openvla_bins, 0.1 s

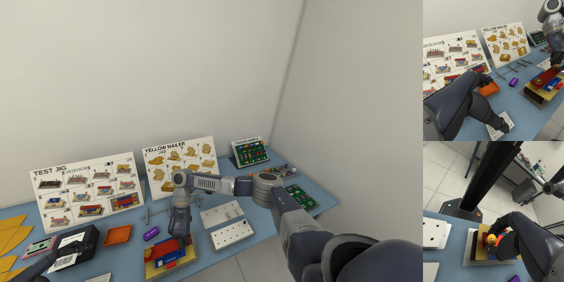R -98 375 555, 0 85 53, -2 53 -85, 20, tips 14 29 125, 24 64 125, 6 64 125, -10 40 61, -21 40 55. L -415 398 435, 53 60 60, 6 68 -73, 96, tips 15 12 123, 21 -106 124, 4 -106 125, -13 -107 122, -28 -104 102. Base. Camera 715, 0 -85 -53

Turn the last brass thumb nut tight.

128 129 128 128 164 150 12 128 130 128 128 127 128 128 127 128 128 129 127 128 128 127 128 128 128 128 128 128 255 128 128 128 128 128 128 128 128 128 128 128 128 128 128 128 128 128 128
